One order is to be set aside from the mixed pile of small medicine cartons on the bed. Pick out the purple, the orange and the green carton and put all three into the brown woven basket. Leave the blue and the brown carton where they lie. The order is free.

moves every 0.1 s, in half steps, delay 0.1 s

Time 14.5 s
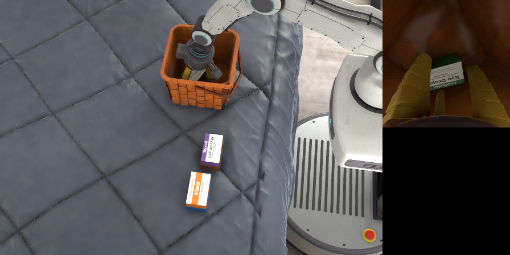C564 R487833459483598507442496418079e534720441

R501418498
R502402493500502500500
R503394487498508501500
R503396479496512501513
R503402462497518503500
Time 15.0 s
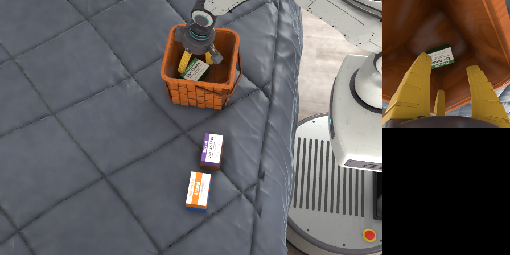C564 R487808457482598507439494421079e540702438

R505412447495524503500
R506436436493530504500
R506462426491534504500
R505484422489534505500
R505496422489534507500
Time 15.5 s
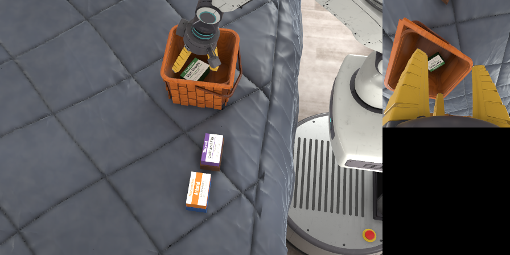C564 R489790438479598505419485443092e549684425

R506500420489534507500
R506500418487536505500
R506500418487536505500
R507504417486534504500
R507508417486534504500
